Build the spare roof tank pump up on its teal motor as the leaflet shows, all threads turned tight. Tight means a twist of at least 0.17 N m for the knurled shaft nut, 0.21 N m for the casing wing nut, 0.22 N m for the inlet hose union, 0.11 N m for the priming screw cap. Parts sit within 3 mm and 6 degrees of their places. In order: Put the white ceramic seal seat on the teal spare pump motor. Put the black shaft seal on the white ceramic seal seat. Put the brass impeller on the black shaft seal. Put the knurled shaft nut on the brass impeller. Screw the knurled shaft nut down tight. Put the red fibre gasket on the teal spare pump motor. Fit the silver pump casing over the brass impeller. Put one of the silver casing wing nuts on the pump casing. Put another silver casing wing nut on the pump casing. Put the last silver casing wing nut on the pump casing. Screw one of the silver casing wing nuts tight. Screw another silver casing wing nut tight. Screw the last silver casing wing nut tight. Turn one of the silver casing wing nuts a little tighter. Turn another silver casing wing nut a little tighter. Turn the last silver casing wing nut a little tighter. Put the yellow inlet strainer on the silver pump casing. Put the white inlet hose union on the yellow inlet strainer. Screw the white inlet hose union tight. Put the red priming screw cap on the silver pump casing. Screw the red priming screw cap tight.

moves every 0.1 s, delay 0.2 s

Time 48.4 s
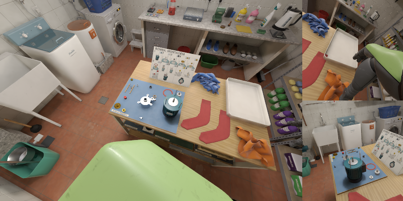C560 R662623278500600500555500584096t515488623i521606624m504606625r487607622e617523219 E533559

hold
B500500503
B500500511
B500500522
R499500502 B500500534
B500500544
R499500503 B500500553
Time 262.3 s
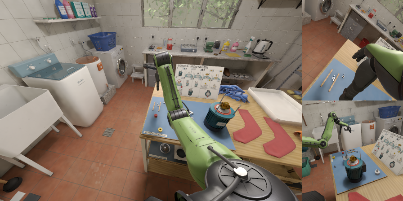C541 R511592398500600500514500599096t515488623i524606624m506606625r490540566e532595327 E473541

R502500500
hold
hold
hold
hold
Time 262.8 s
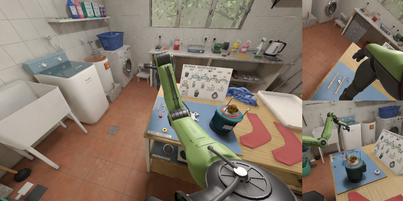C541 R512592399500600500515500599096t515488623i524606624m506606625r490540566e531595328 E473541

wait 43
E490498
E466496
E440493
E426491
E436492
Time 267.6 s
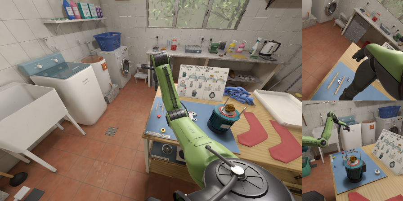C541 R505592399500600500510500599096t515488623i524606624m506606625r490540566e526596329 E470540

hold
hold
hold
hold
hold
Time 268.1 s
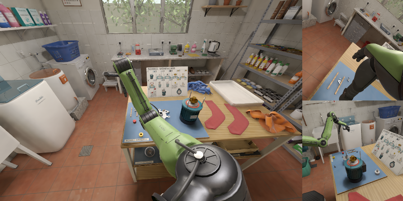C539 R456593393500600500482500598096t515488623i524606624m506606625r490540566e497596333 E454538

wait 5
R501500500501500500500t500502501i500498501m500498501
R505501498504501501500t500513501i500487501m500490500
R510503497509502502500t500516501i500485501m500487500
R516507496513502504500t500513501i500488500m500488500
R520510495516502504500t500506500i500489499m500488500
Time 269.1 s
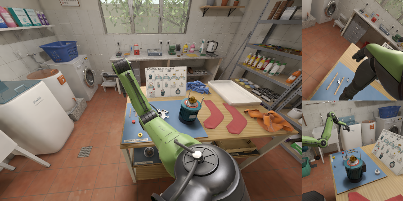C539 R456593393499600502482498598096t515491624i524602625m506603625r490540566e498598332 E453538

R522512495517502505500i500488500m500488500
R522513495517501505500t500501498i500489500m500488500
R522513495517500505500t500509499i500495500m500495500
R522513496517498506500t500512500i500497500m500495500
R522512498517496505500t500504500i500497500
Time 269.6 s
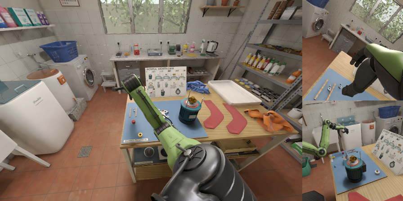C539 R466598392492595531486468594062t515504624i524580625m506582625r490540566e518613327 E453538

R522511499516493505500t501514499i499491499m500489498r500500498
R519510499514489503500t500502500i500499500m500499500r500500501
R517509500511486501500t500515498i500495499m500495499r500500499
R512509500508484499500t499497500i501505501m500505501r500500501
R507509500504483497500
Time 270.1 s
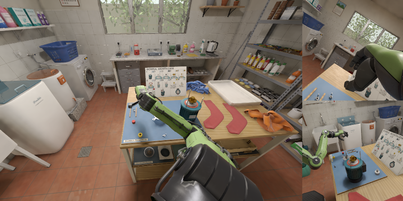C539 R477603392479580556481440578038t516519624i523572625m506573624r490540565e555611320 E453538

R503509500501482496500
R502509502500482495500
R501508502498482495500
R500508502497482495500
R501508502496482496500
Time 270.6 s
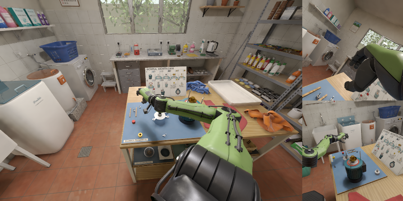C539 R481608392466577553455436563045t515517624i524577626m506577625r490540566e578582324 E453538

R502508502495483496500
R504507501495483496500
R506506500495483497500
R510504498494483498500
R513504496494482498500
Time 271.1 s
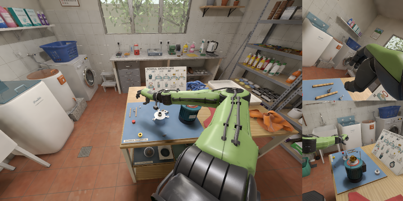C539 R482612393457584535432445548046t515517624i524577626m506577625r490540566e578562328 E453538

R517505495495482497500
R521506495495483497500
R525508495496483495500
R528511494498484492500
R527512494499486489500
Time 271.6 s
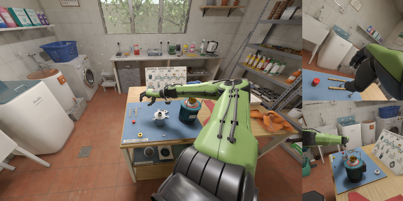C539 R489615390454588512417452529046t515517624i524577626m506577625r490540566e576555330 E453538

R524513495500487487500
R519512496500487486500
R516510497501487486500
R514509498502487487500
R513508498502486488500
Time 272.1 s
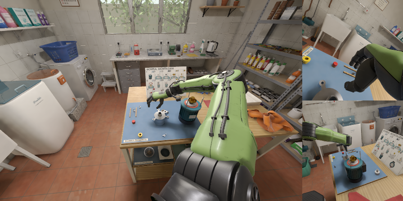C539 R504622387470596500405471505046t515517624i524577626m506577625r490540566e569547334 E453538

R511506498502485489500
R509505498502484490500
R508504499502484492500
R507503499502484493500
R505501499501487495500
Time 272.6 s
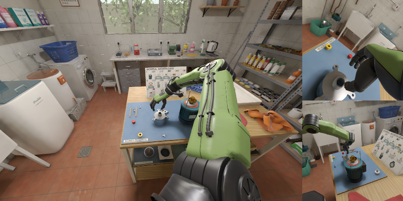C539 R511627386491600499403491478046t515517624i524577626m506577625r490540566e557541339 E453538

R503501499501491496500
R501500500500495498500
R500500500
hold
hold
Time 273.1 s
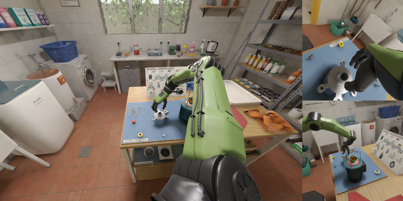C539 R514627386500600500409500458046t515517624i524577626m506577625r490540566e550540342 E453538

R502504498500499500500
R504508496
R504510497500504500500
R501511499500509500500
R500512500500512500500
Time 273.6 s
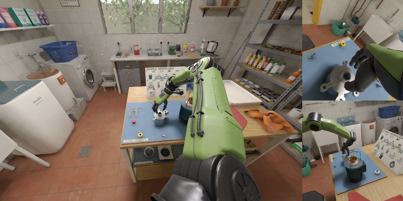C539 R515630385500600500409500458046t515517624i524577626m506577625r490540566e550540342 E453538

R500512500500513500500
R500512500500513500500
R499512500500512500500
R500509500500509500500
R500505500501506500500
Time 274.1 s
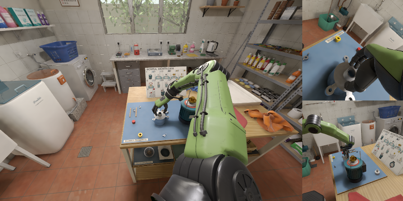C539 R515636385500600499402500479046t515517624i524577626m506577625r490540566e555543341 E453538

R499502500
hold
R500501500
Rt500505500i500495500m500496500
Ri500494500m500495500
Rt500505500m500495500
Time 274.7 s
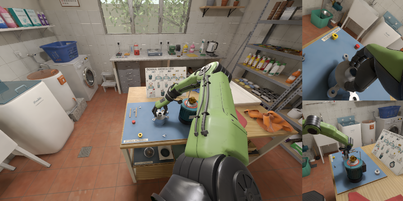C539 R515639385500600500401500487046t515517624i524577626m506577625r490540566e557544340 E453538

Rt500504500i500494499m500495500
Ri500494499m500495500
Rt500503500i500494500m500495500
Rt500503500m500495500
Rt500503500i500502500m500501500
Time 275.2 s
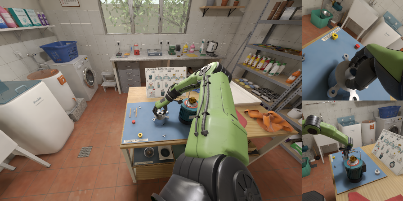C539 R515639385500600500401500487031t515523624i524569625m506570625r490540566e557544340 E453538

Rt500504500m500501500
hold
Rt500504500
Rt500504500
Rt500501500m500499500
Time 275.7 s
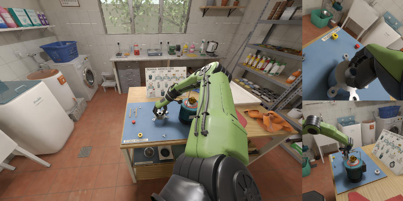C539 R515639385500600501401500487027t515527624i524570625m506569625r490540566e557544340 E453538

R499500500t501509497i499496499m500495498r500500499
Rt501518494i498491498m500490496r500500497
Rt502523492i498489498m499488496
Ri499490498r500500497
Rr500500497
hold
Rr500500497
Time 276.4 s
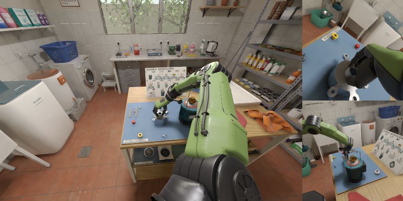C539 R515639385500600500401500487022t516530624i523567625m506567625r490540563e557544340 E453538

Rt501522492
Rr500501497
R499495500
R499486500e500489500
R499477500r500501498e500480500
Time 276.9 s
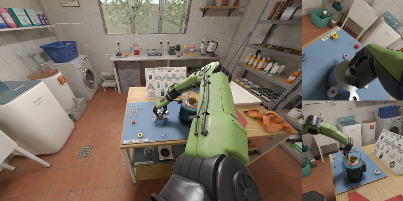C539 R515639385500600500401500487022t516530624i524567625m505566625r490541558e557544340 E453538

R500472499500500500500e500477500
R501472499e500477500
R500477499e500478500
R500485499e500484500
Re500494500
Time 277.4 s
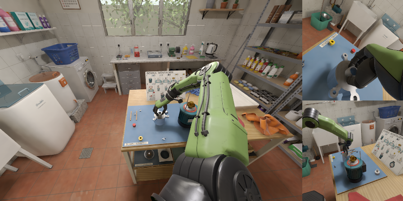C539 R515638385500600500401500486022t515530624i524567625m505567625r490542556e557545340 E453538

hold
R499498501
hold
R499498500
R499497501501501501500
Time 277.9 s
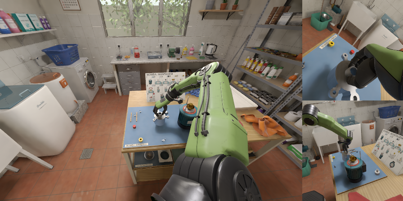C539 R515639384500600500401500487022t515530624i524567625m505567625r490542556e557544340 E453538

R500491505501504504500
R500485509500508507500
R500479512500511510500
R499475515501512512500
R498474516501512513500i498490497m501490496r500501500
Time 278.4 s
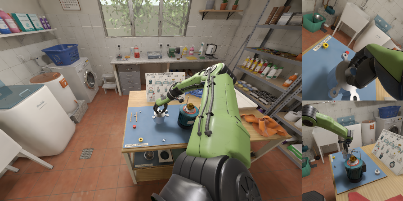C539 R515635387492600500400492495022t515530624i524567625m505567625r490542556e561545338 E453538

R497473516501512513500
R495472517501512513500
R493472518502512513500
R489473519502513512500
R487475520502515510500
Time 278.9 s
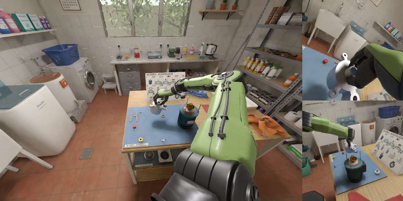C539 R512621397469595506406469516022t515530624i524567625m506567625r490543556e571549333 E453538

R484480520503516508500
R482486518505516505500
R482491516506517503500
R484493514506517502500
R487494511506517502500
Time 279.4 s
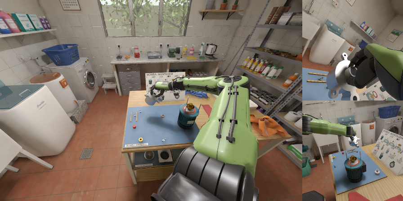C539 R504610408459589521420454538022t515530624i524567625m506567625r490543556e574552331 E453538

R489494509507517502500
R491494507507517502500
R493493504507517502500
R495492502506517502500
R497490500506517502500
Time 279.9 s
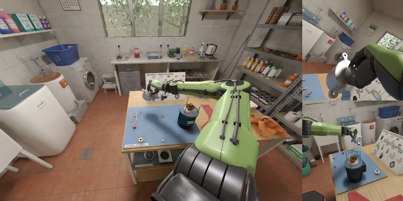C539 R499608414466584543437446556022t515530624i524567625m506567625r490543556e576556329 E453538

R499489499506517503500
R501488497505517503500
R503488496505517504500
R503487495504517505500
R501488495503517506500
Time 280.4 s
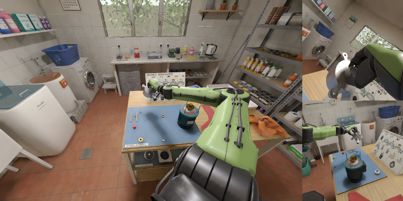C539 R499603415479577560460438567022t515530624i524567625m506567625r490543556e578564328 E453538

R498487496502517505500
R491487498499517505500
R483485501496515505500
R475484503491512503500
R470482503488509501500
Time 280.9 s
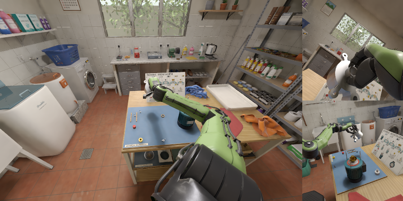C539 R497597413492576565490435575022t515530624i524567625m506567625r490543556e570590326 E453538

R463480501485504499500
R460480497484499497500
R458483491484495497500
R460486486484494498500
R464490482484494499500
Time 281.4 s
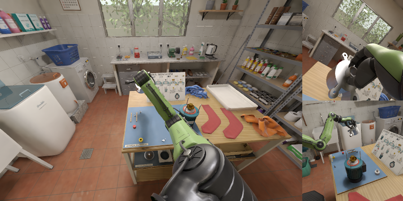C539 R479590413497590543496457590022t515530624i524567625m506567625r490543556e529604333 E453538

R469493478484495498500
R474495475483495498500
R478495474484496498500
R484496477486497498500
R490497482490498498500
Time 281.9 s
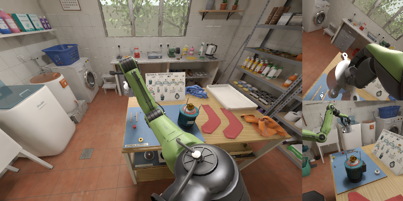C539 R462587401498599512485488598022t515530624i524567625m506567625r490543556e504596335 E453538

R495498490495499499500
hold
hold
hold
B500500496
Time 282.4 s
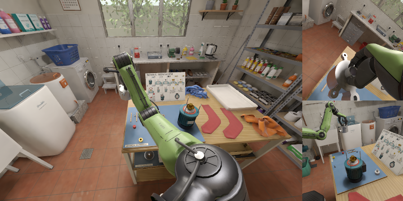C539 R458587395500600500483500598022t515530624i524567625m506567625r490543556e497592335 E453538

B500500486
Rt503521493 B500500472
R503498500 B500500458
B500500447
R503498500499501500500 B500500438
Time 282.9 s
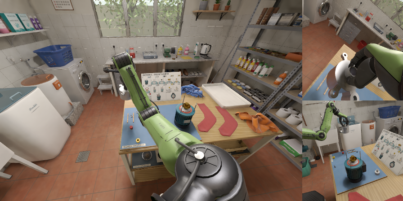C539 R458587395500600500483500598022t515530624i524567625m506567625r490543556e495592334 E453538

B500500431
R501497499500500500500 B500500426
B500500424
B500500424
B500500427
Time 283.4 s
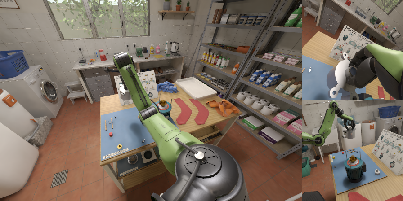C539 R458587395500600500483500599022t515530624i524567625m507567625r490543556e494592334 E453538

B500500432
B500500440
B500500450
B500500462
R499498499 B500500474
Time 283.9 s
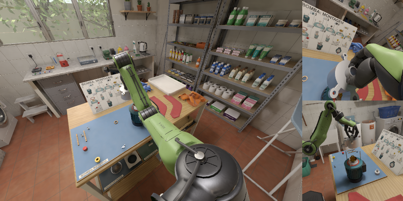C539 R458587395500600500483500599022t515530624i524567625m507567625r490543556e494592335 E453538

B500500487
R498499498
R499499498
hold
hold
